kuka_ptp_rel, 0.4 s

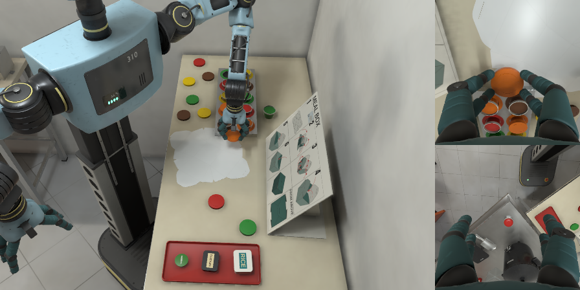R joints 85 114 -72 139 101 -97 -64, 269 -393 373, 0 0 -100, 0 100 0, 112, tips 19 -66 131, 19 66 131, -19 66 131, -19 -66 131. L joints 44 91 -101 129 46 -48 93, 223 343 77, 0 -1 -100, -80 -61 0, 40, tips 19 27 131, 19 -28 131, -19 -30 131, -19 29 131. Torso joints 896. Base. Camera 805 -406 1134, -43 48 -76, 75 66 0

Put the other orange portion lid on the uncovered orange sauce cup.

L: PTP_REL {A1 -3.07, A2 8.59, A3 0.70, A4 -7.83, A5 11.50, A6 10.72, A7 -17.29}
L: GRIP(25.3)
